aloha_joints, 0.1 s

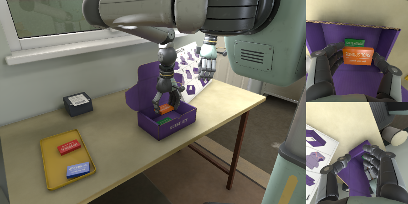R joints 106 41 -112 133 -64 1 31, 385 -121 204, 0 18 -98, -86 51 9, 30, tips 0 -25 145, 23 23 147, 0 23 146, -23 23 147. L joints 90 25 -112 116 -71 -10 90, 406 95 101, 0 2 -100, 0 100 2, 72, tips 0 48 145, 23 -39 147, 0 -42 147, -23 -41 147. Torso joints 770. Base. Camera -186 631 544, 70 -55 -46, -62 -78 -2
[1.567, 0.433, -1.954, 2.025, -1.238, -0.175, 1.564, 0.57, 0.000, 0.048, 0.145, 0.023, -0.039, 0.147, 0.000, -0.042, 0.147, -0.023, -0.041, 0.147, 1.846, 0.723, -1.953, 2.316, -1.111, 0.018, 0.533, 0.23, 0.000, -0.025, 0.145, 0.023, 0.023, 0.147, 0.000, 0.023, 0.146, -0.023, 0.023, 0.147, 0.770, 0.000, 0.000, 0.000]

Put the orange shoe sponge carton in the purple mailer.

[1.492, 0.375, -2.004, 1.931, -1.168, -0.238, 1.525, 0.46, 0.000, 0.041, 0.145, 0.023, -0.037, 0.146, 0.000, -0.038, 0.147, -0.023, -0.037, 0.147, 1.844, 0.723, -1.954, 2.315, -1.110, 0.016, 0.532, 0.24, 0.000, -0.024, 0.145, 0.023, 0.023, 0.147, 0.000, 0.023, 0.146, -0.023, 0.023, 0.146, 0.771, 0.000, 0.000, 0.000]
